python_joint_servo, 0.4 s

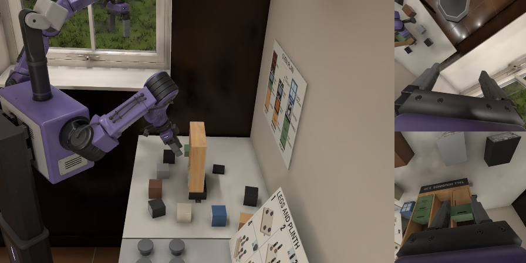R joints 132 23 33 115 -76 -69 144, 513 -211 145, 36 -34 -87, 69 73 0, 48. L joints 153 3 18 44 44 -143 67, 527 201 565, 0 0 -100, 0 100 0, 94. Torso joints 830. Base. Camera -461 -1190 1069, 64 57 -51, 69 -72 5
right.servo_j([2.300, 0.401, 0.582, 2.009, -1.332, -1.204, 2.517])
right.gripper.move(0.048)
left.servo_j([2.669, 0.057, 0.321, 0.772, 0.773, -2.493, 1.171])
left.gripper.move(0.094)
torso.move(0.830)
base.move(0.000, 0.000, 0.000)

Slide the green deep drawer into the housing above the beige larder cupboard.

right.servo_j([2.295, 0.410, 0.577, 1.995, -1.335, -1.199, 2.497])
right.gripper.move(0.030)
left.servo_j([2.669, 0.056, 0.321, 0.771, 0.774, -2.494, 1.172])
